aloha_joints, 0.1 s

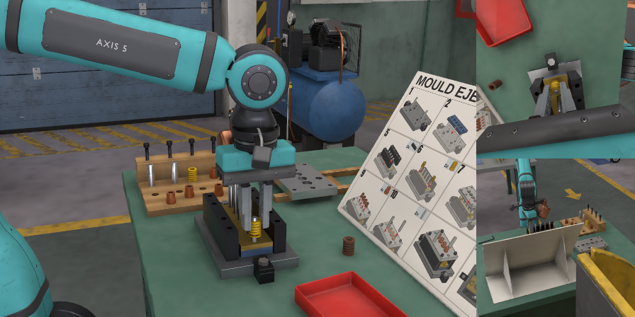R joints 12 -25 130 0 75 -103, 387 -70 77, 0 0 -100, -100 -2 0, 18. Camera 171 -744 431, 26 91 -34, 96 -27 -1
[0.211, -0.433, 2.265, 0.002, 1.310, -1.799, 0.16]

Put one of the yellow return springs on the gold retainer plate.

[0.211, -0.431, 2.276, 0.002, 1.296, -1.799, 0.00]
